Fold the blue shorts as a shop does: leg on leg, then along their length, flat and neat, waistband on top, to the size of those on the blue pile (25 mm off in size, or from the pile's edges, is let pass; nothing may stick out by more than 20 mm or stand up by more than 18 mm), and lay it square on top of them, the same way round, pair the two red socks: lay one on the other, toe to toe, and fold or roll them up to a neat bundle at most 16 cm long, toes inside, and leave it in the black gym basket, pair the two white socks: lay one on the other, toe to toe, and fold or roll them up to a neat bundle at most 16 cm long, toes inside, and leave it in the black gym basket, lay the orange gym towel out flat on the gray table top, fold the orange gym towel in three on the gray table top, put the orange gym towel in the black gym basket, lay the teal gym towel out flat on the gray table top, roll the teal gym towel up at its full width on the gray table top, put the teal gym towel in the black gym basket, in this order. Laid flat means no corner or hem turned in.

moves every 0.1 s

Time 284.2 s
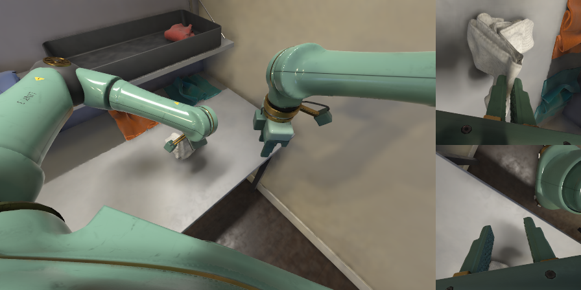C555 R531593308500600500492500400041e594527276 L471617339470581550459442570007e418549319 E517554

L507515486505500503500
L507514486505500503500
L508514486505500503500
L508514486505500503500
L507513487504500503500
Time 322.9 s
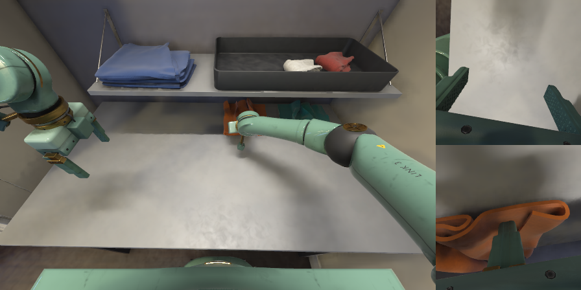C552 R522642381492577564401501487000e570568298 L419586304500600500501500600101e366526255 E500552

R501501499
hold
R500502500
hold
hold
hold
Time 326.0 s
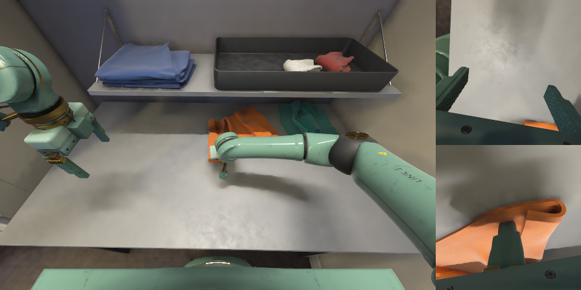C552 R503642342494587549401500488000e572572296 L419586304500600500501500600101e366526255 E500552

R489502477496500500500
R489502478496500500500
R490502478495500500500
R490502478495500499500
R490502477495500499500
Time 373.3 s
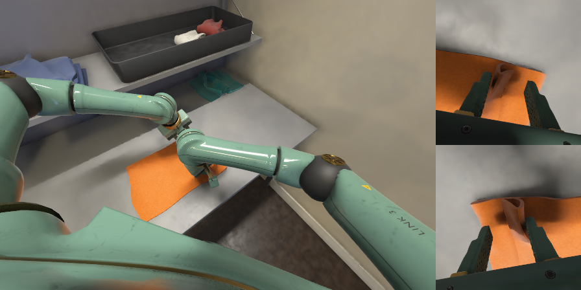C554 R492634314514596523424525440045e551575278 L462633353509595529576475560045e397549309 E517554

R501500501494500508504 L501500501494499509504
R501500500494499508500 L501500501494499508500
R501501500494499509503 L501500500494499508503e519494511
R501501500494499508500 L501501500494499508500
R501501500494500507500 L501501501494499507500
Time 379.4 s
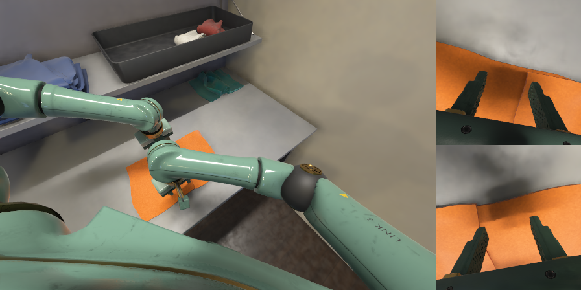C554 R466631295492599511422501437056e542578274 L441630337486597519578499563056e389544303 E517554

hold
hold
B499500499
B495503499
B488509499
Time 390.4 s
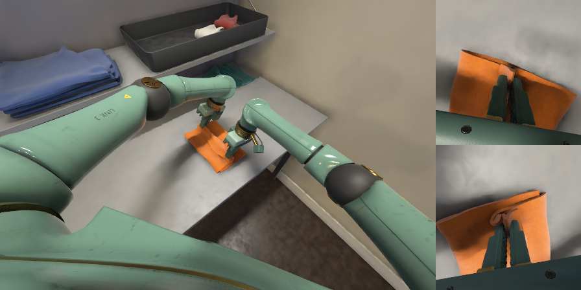C554 R509636328467594487429467438006e567578275 L481634368459591498570533564006e460558318 E517554

L500500500
hold
R499497499 L499498499501500500500
R497493498501500499500 L497494498
R496490496502500498500 L496490497501500498500
R495488496502500498500 L495488496502500497500
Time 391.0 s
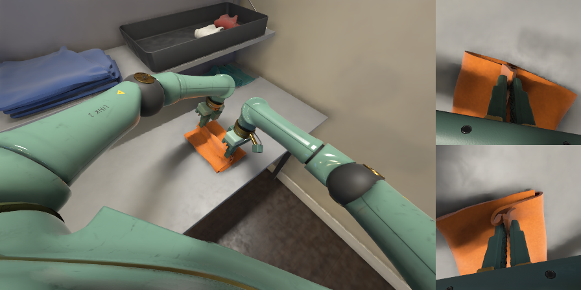C555 R508633327469594489428469438006e568578275 L480632368460592499570531564006e455556319 E517554

R494487495503500498500 L494488495502500498500e477483506
R492486494503500498500 L493488495502500498500
R491487493503501497500 L493488494502500497500
R490488493503501497500 L491489493502501497500
R488489492503500497500 L489490492502501497500
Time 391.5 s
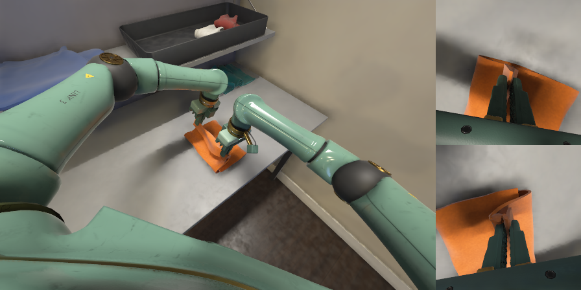C554 R504626324473596495426476437006e569576276 L476626365465594504572524565006e442548322 E517554

R487489490502500498500 L489491491502500497500
R485490488502500498500 L487492490502500497500
R484491487503500497500 L486492489502500497500
R482491486503500497500 L484493488502500497500
R482493486503500497500 L484494487501500497500
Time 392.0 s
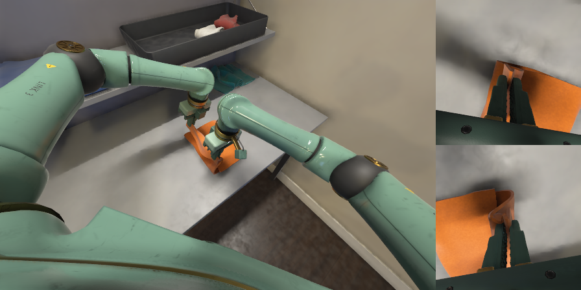C554 R495621317478598500425483436006e567574277 L469622360471595509574517565006e427543322 E517554

R482496486503500497500e488501501 L484495487501500497500
R482499486502500497500 L484498488502501497500
R482501486502500497500 L484500488502501498500
R482503486502500497500 L484502488502500498500
R483505486502500498500 L485504489502500497490
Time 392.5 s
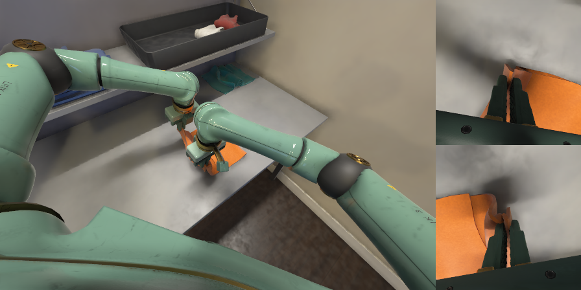C554 R485621310484599504424490435006e560574278 L460622353476596513575510565006e413541318 E517554

R483506487502501498500 L485505489502500497500
R484507488502501497500 L486506489502500497500
R486508488502500497500 L487506490502500498500
R488508490502500498500 L489507492502501498500
R489508491502500499500 L490507493501501498500
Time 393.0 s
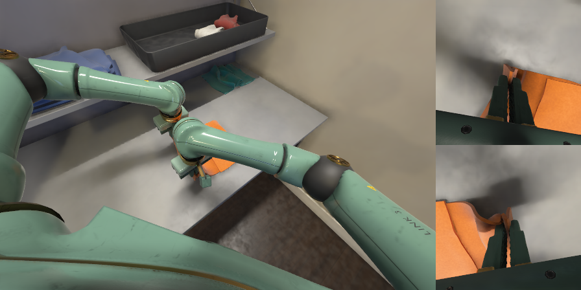C554 R477625304488599508423496436006e552575278 L453625348480597517576504565005e402543313 E517554

R490509492502500498500 L491508493501500498500
R491510493 L493509494502500498500
R493510494501500499500 L494508495502500498500
R494509494501500499500 L495508496501500498500
R496506496501500499500 L496506497
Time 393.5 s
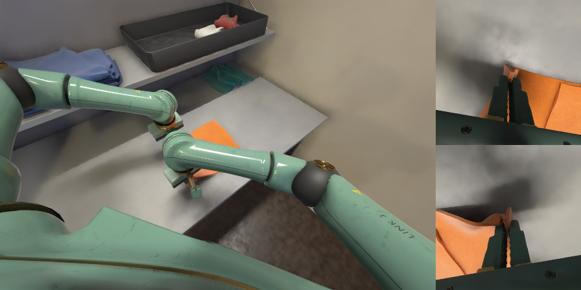C554 R472631300491599510423500436006e547577276 L449630345484597519576500565005e397545310 E517554

L498502499501500499500
hold
R500499500
hold
hold
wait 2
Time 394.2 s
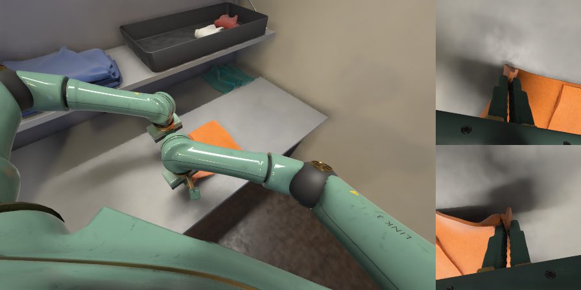C554 R472632300491599511423500436006e546578276 L448631345485597519576499565005e396546309 E517554

R503498501 L503497501500500501500
R506497504 L506495503
R508496505499500501500 L508494505499500501500
R508495506 L508494505
R509495507499500502500 L509493506499500501500
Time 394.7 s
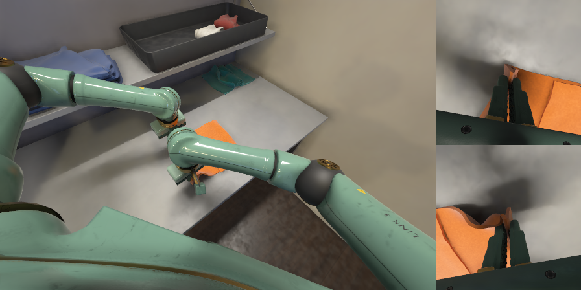C554 R475630303490599510424498436006e549577276 L451628347483597518576502565005e400545311 E517554

R510495507499500502500 L509493507499500502500e515495509
R512495507498500501500 L511493508498500502500e515493509
R512496508498500502500 L512494508498500502500
R513496509498500502500 L513494508498500502500
R514496509498500503500 L514494509498500502500
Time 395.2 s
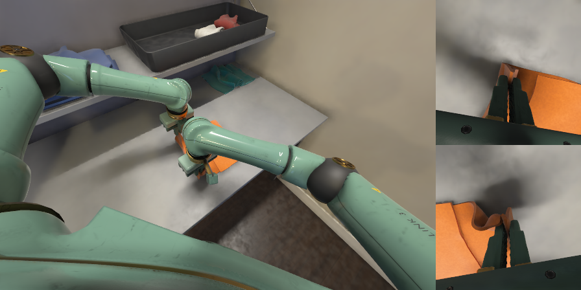C554 R482627307486599506424493436006e556576277 L458625352479597514576507565005e408542316 E517554

R515496510498500503500 L514494510498500503500
R514497510498500503500 L515495510498500503500
R514497510498500503500 L515496510498499503500
R515498510498500503500 L514498510498499503500
R515500510497500503500 L515500510498500503500
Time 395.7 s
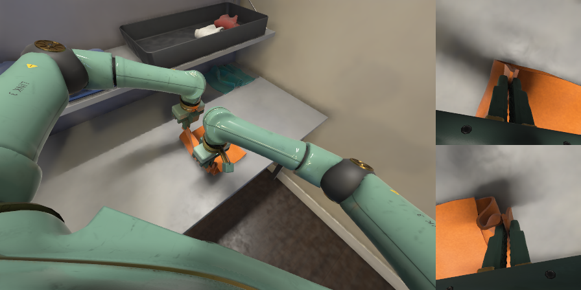C554 R490626313480598502424486436006e563576277 L466623357473596510575514565005e420542320 E517554

R515501510497500503500 L515502510498500504500
R514502509497499503500 L514503510498500504500
R514503509497499502500 L514504510498500503500
R513503509497500502500 L513504509498499503500
R512503508497500503500 L512505508
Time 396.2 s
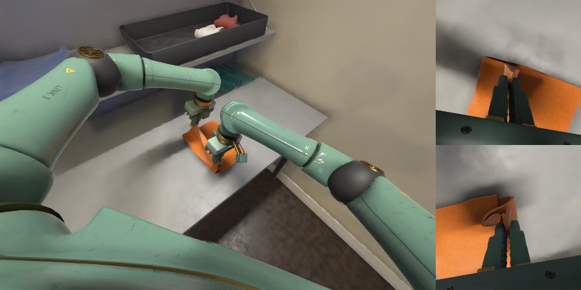C554 R498628318475597496426478437006e567577276 L474625363467594505573522565005e435546322 E517554

R511504507498500503500 L511505507499500502500
R510505506498500502500 L509506506498500503500
R509505505498500502500 L507506506499500503500
R508505505499500502500 L507507505499500502500
R506506504499500502500 L506507504499500502500
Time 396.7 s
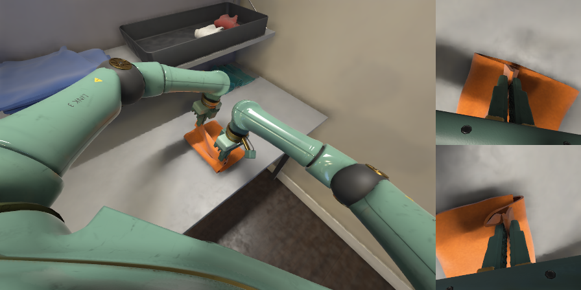C554 R503631322471595493427473437006e569578275 L478629366463593502572527564005e447550322 E517554

R505505503 L505506503
R503502502 L503504501500500501500
R501500500500500500500
hold
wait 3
L499499499
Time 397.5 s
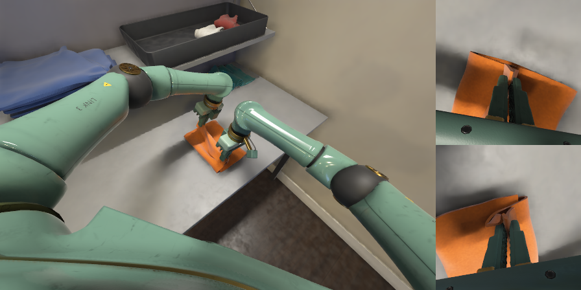C554 R504632322470595492427472437006e569578274 L479631367462593502571528564005e450553321 E517554

hold
hold
hold
R503500502499500501500 L501499501499500500500
R506500504 L503500502
R508500505 L504501502499500501500
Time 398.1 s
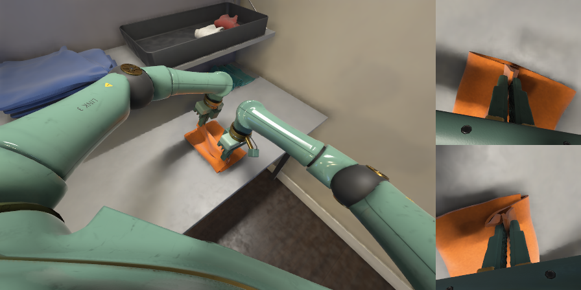C554 R505632324469595491428471438006e570578274 L480631368463593501571528564005e452553321 E517554

R509500506500499501500 L504501503
R510501506 L505502503500499501500
R510501506499500501500 L504503503
R509502506 L504503503500500501500
R508503506499500500500 L504503503
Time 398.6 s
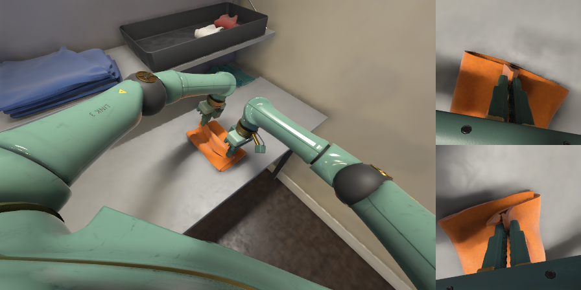C554 R510633327468594490428469437006e571578275 L482632369461592500570530564005e459556319 E517554

R507504504499500499500 L503503502
R506504503 L502503501500500500500
hold
R501501500
L500499500
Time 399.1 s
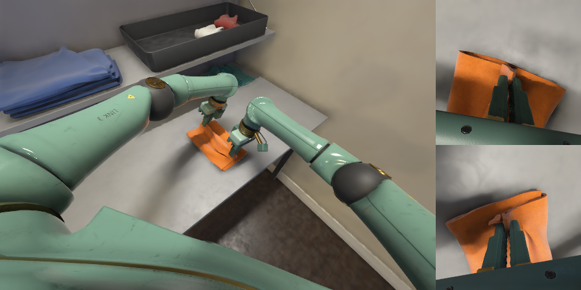C554 R513635329469594489428469438006e570577275 L483634370461592499570530564005e462558317 E517554

hold
hold
hold
R498498498501500498506 L498498498501500499510
R496496496502500497518 L497497496502501497520
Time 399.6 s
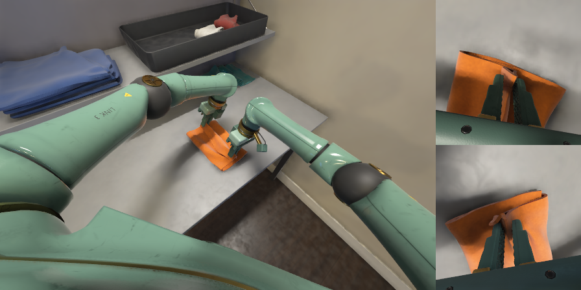C555 R512634328470595490428471437023e570577275 L483633370462593501571529564024e461557318 E517554

R495496496503500496500 L496497496503501496500
R496497496503500496508 L496498496503500495507
R497498497503500495500 L497498497503500494500
R498498497504500494507 L497498497503501494508
R497498497505500494500 L497499497504501494500
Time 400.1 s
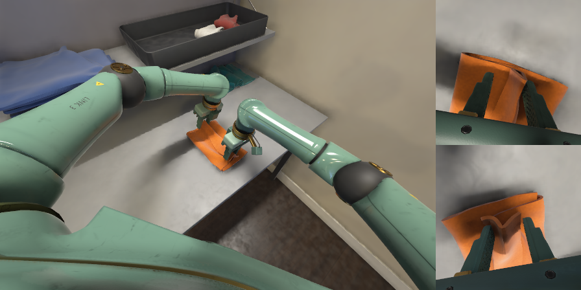C555 R510633327480598497425482436039e570577275 L481632368472596508574517565040e446553321 E517554

R498499498505500494506 L498499498504501493506e479492502
R498499499505501494500 L498499498504501493500
R498499498505501494505 L498500497504501493504
R498500498504500494500 L498500498503500493500
R498500498504500494503 L498499498503500494504
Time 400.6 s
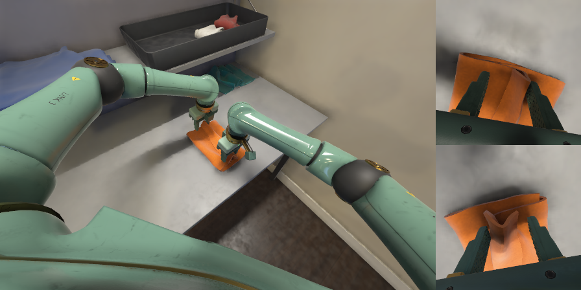C554 R509633326491599506424497435053e569576276 L480633368484598515576502565054e435550322 E517554

R498500498504500495500 L498500498504501495500
R499500498504500495503 L499500499503501495500
R499500499503500496500 L499500499502501495500
R499500499502500497500 L499500499502500496500
R500500499502500498500
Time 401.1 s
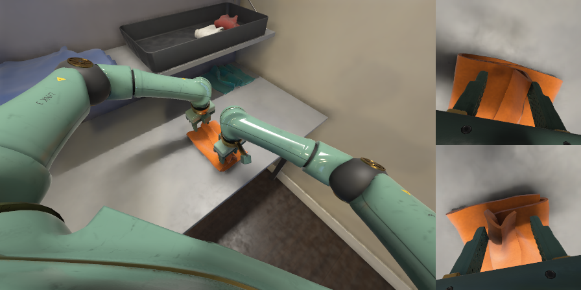C554 R509633325499599512424507436056e568575276 L480633367493598520577493564054e428550321 E517554

R500499499 L500499499501500500503
hold
L500499499500500500500
hold
hold
R500502500500501500500 L501501501
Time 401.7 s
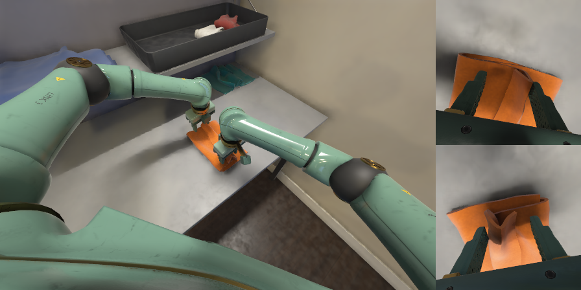C554 R509633325499599513424507436056e568575276 L480633367493598521577492564057e427550321 E517554

R500504501 L502502502
R501505501 L502503502
R501505501 L503503502
R502505502 L504503503
R502505502500500500500 L504503503
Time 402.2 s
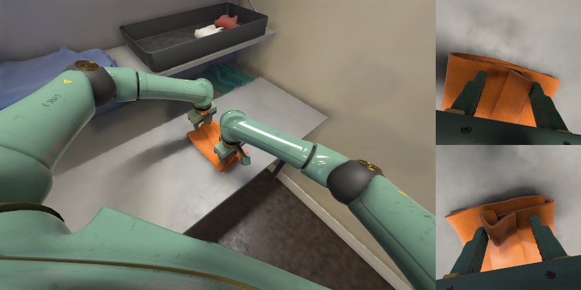C554 R509637327499599512423507436056e567577276 L481635369493598520577493564057e430551321 E517554

R504505503 L504503503
R505505504 L505504503
R506503504 L506504504
R506501504 L505503504
R507500505 L506501504
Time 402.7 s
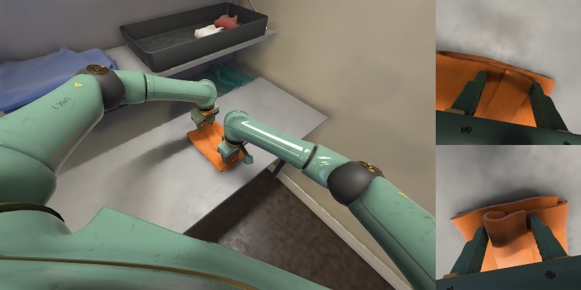C554 R512639329499599512423507436056e567577276 L484637371492598520577493564057e434554321 E517554

R508499505 L507500504500500499497
R509499506 L507499505
R509500506 L508499505
R508500506 L508500506
R508499506 L507500506
